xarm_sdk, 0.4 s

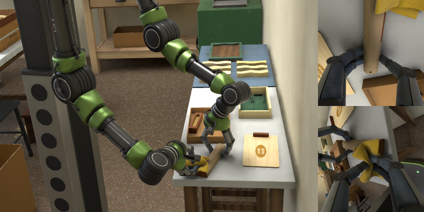R 396 -100 31, 25 66 -70, -1 -73 -69, 0, tips 0 -11 145, 12 3 145, -12 5 146. L 450 33 16, 1 0 -100, -99 17 -1, 29, tips 0 24 144, 12 -22 146, -12 -21 146. Base. Camera 742 -1304 826, -32 85 -42, 95 31 -7
right.set_servo_cartesian([395.9, -100.5, 30.6, -135.6, -10.3, -10.5])
right.set_gripper_position(0)
right.move_thumb(0.0, -11.0, 144.8)
right.move_index(11.5, 3.2, 145.5)
right.move_middle(-11.5, 4.7, 145.8)
left.set_servo_cartesian([449.6, 32.7, 15.8, -179.3, 0.1, -99.7])
left.set_gripper_position(194)
left.move_thumb(0.0, 24.3, 144.1)
left.move_index(11.5, -21.9, 146.0)
left.move_middle(-11.5, -21.1, 146.0)
base.move(0.0, 0.0, 0.0)

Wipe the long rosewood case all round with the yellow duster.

right.set_servo_cartesian([428.9, -62.4, 33.6, -136.0, -10.0, -8.8])
right.move_thumb(0.0, 17.2, 127.8)
right.move_index(11.5, -18.3, 132.9)
right.move_middle(-11.5, -17.3, 133.6)
left.set_servo_cartesian([448.5, 33.0, 12.4, -179.3, 0.1, -100.1])
left.set_gripper_position(94)
left.move_thumb(0.0, -4.4, 131.3)
left.move_index(11.5, 1.3, 137.0)
left.move_middle(-11.5, 1.1, 137.0)
